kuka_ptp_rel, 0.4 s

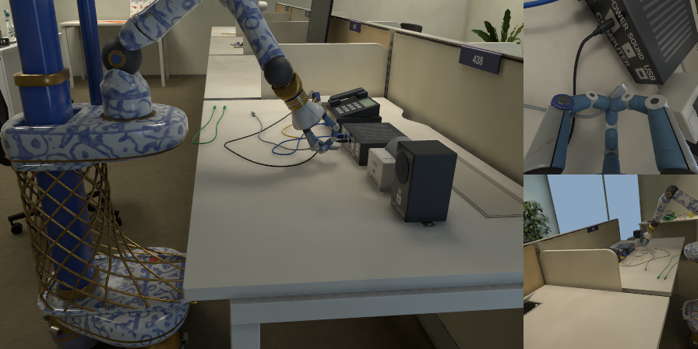R joints 6 45 -26 103 89 30 -35, 622 -191 794, 56 4 -83, 37 -90 21, 0, tips 0 -9 133, 5 3 130, -8 6 133. Torso joints 457. Base. Camera 334 -1367 1195, 8 92 -37, 100 -9 0

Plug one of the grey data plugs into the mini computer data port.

PTP_REL {A1 -0.40, A2 4.17, A3 -0.44, A4 -6.13, A5 -3.09, A6 -0.90, A7 8.72}
SET_thumb({thumb_x 0.0, thumb_y -1.9, thumb_z 2.1})
SET_index({index_x 1.9, index_y 1.9, index_z 3.1})
SET_middle({middle_x -2.9, middle_y 2.0, middle_z 3.2})
